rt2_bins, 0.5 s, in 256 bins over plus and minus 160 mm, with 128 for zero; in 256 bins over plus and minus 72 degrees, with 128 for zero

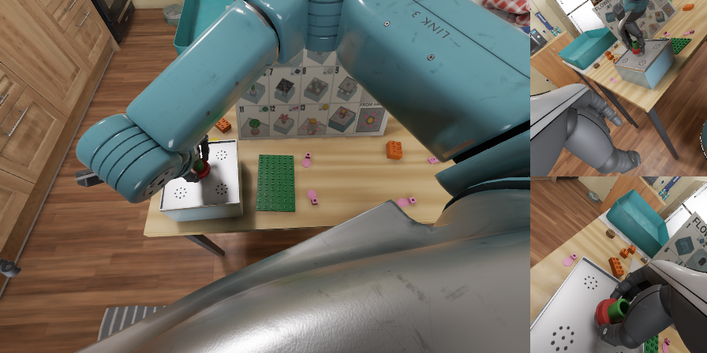R 401 12 114, 0 1 -100, 87 -48 0, 35, tips 16 21 124, 23 72 125, 6 71 125. L 291 324 162, -14 -13 -98, -76 65 2, 28, tips 15 -17 124, 15 -77 126, 7 -43 74. Base. Camera 147 -26 489, 42 -19 -89, -41 -91 0

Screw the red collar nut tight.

0 128 128 128 128 129 96 202 127 128 129 128 128 128 128 128 128 128 128 128 128 128 128 181 128 128 128 128 128 128 128 128 128 128 128 128
